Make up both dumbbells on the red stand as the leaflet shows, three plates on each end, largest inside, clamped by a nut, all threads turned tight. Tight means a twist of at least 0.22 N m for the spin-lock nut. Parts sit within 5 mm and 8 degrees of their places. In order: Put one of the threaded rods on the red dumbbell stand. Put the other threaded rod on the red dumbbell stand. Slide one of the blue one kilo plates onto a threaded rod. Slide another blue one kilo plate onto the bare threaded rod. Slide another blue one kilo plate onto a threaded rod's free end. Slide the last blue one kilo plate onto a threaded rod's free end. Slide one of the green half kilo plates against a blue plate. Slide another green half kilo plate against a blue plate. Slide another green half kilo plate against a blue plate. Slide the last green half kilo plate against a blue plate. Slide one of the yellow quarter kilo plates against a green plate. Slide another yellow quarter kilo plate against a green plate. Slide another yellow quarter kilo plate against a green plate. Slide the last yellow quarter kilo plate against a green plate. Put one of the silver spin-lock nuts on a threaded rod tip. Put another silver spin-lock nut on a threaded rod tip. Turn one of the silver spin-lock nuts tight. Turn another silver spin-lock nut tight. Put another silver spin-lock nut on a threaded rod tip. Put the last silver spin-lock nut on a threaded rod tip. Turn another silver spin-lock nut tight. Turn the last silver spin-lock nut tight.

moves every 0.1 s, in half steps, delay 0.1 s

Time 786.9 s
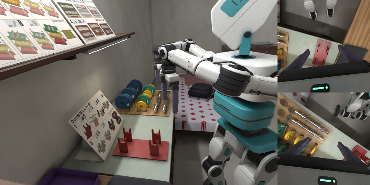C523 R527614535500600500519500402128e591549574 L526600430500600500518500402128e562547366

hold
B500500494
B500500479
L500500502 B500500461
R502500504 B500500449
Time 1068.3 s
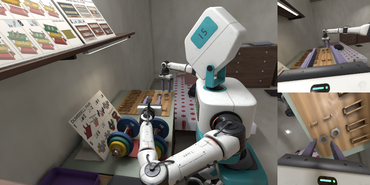C523 R549660608500600500431500573060e605598559 L510608477524501597597500476064e498610336

R500548502
R500530500
R500514500 L500500500502500500500
hold
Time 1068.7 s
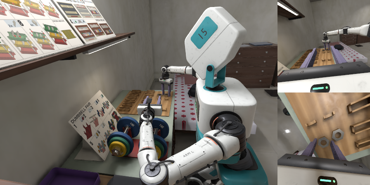C523 R548670608500600500431500572060e605600559 L510608477524501597597500476064e498610336

hold
R500498500500500502470
hold
R500500500500500500500
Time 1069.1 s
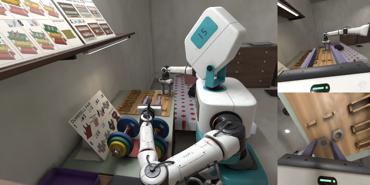C523 R548670608500600500431500572060e606600559 L510608477524500597597500476064e498611336

hold
hold
hold
hold
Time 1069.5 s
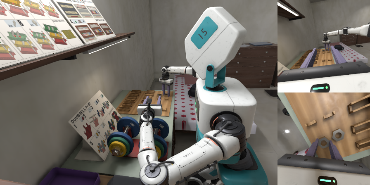C523 R548670608500600500430500572045e606600559 L510608477524500597597500476064e498611336

hold
R500478498
R497456492496500500500
R491444473491502505500
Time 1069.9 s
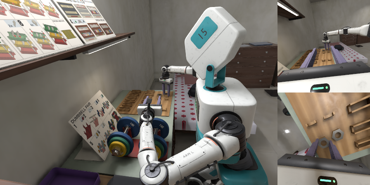C523 R548667608500600500431500572044e606600559 L510608477524500597597500476064e498611336

R485444453485504508500
R481452438481504510500
R476464426475504513500
R475470422473504513500
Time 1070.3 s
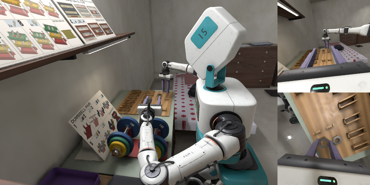C523 R545656597493599488432504573044e608599559 L510608477524500597597500476064e498611336

R475470422473504511500
R475470420471502511500
R473468419471502511500
R473468417469502510500
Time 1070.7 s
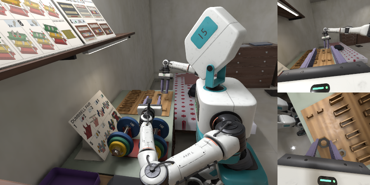C523 R539649580484594469433513573044e611599559 L510608477524500597597500476064e498611336

R475466416469502510500
R474464414469500508500
R474464410467500508500
R471462407464500506500
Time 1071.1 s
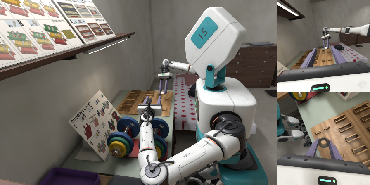C523 R534642561478583448433526570044e612599558 L510608477524500597597500476064e498611336

R471458407464500502500
R473458404462500500500
R473458404462500498500
R474460408464500498500
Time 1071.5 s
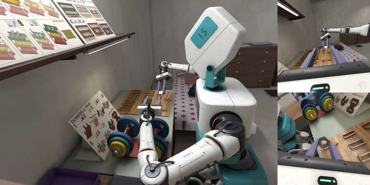C523 R528633540477565428433543560044e612599558 L510608477524500597597500476064e498611336

R474460412463500496500
R477460416463502494500
R477462420465502492500
R477462422467502490500
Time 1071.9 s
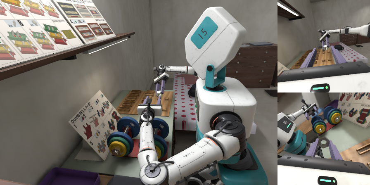C523 R523626523479547414435558548044e609600559 L510608477524500597597500476064e498611336

R477464424467502490500
R478464426467504490500e488494501 Le498500500
R478464428469504489500
R478464428469504489500
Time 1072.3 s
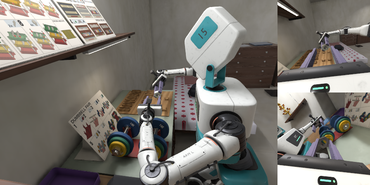C523 R517616503480523405442575530044e606600559 L510608477524500597597500476064e498611336

R478468428468506487500
R478470426473506489500
R478476428479504490500
R485486451487502495500
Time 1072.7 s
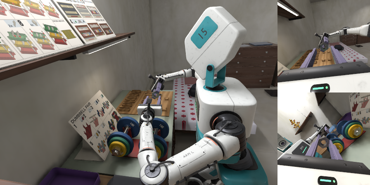C523 R513609487478504403450585515044e603600560 L510608477524500597597500476064e498611336

R493494477494502499500
R497498492
hold
hold
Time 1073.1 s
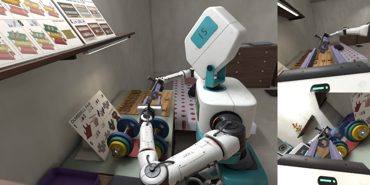C523 R511608482477500403451587511044e600600560 L510608477524500597597500476064e498611336

hold
L506500519500498500500
L510500539
L511500541
L508500531
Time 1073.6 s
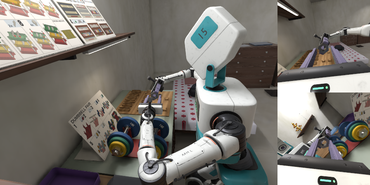C523 R511608482477500403451587511044e600600560 L511608481523500597597500477064e496611340

L504498518
L501500506
hold
L500500498498500500466
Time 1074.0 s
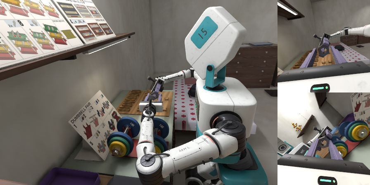C523 R511608482477500403451587511044e600600560 L512608485523500597597500477064e495610345

hold
L500500500
hold
hold
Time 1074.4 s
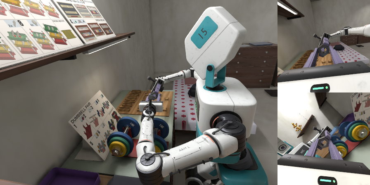C523 R511608482477500403451587511044e600600560 L512608485523501597597500477045e495609344

hold
hold
hold
R502500500500500500516
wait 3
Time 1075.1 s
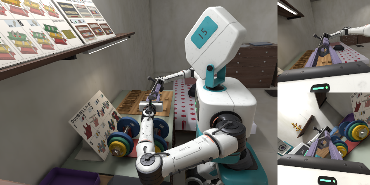C523 R511608482477500403451587511044e600600560 L512608485523501597597500477044e495609344

hold
hold
R501500510502500502500 L499500488
R505502530502498504500 L494500468502500498500
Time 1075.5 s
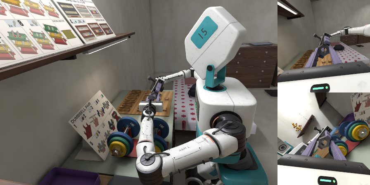C523 R511608482477500403451587511060e600600560 L512608485523501597597500477044e494609344

R512508549507494511500 L487504441499500494500
R515514559516490518500 L484510413499500490500e535508416
R515518559521488524500e492492501 L481514398499500488500e548512404
R512520553523488528500 L482516393496502486500
